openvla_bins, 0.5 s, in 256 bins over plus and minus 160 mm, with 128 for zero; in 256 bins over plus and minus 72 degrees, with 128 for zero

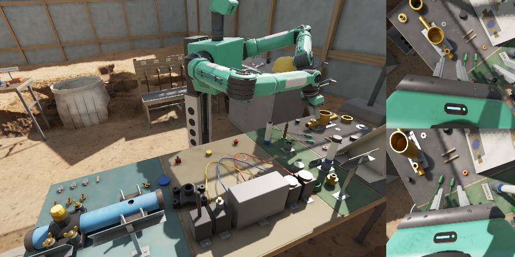R 610 -70 961, 43 75 49, 9 51 -86, 34. L 669 -185 1075, 43 86 28, -45 48 -75, 30. Base. Camera 642, -6 -86 -51

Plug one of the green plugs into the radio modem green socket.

130 163 149 128 128 128 78 129 146 138 128 128 128 69 128 128 128
